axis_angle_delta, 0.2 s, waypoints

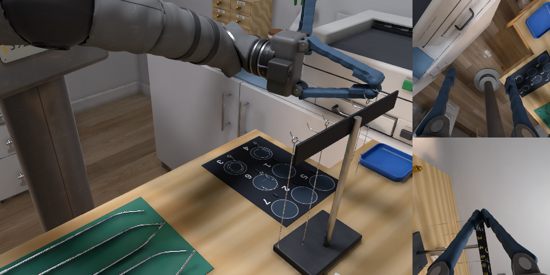R 679 170 246, 100 1 0, 0 1 100, 0. L 444 466 189, 0 0 -100, 44 -90 0, 124. Camera 786 -373 477, -51 67 -54, 80 60 -1

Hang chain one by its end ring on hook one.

right rotation: 0.66 0.75 -0.09 0.1; gripper: 1.5
left position: 0.0 0.0 0.0
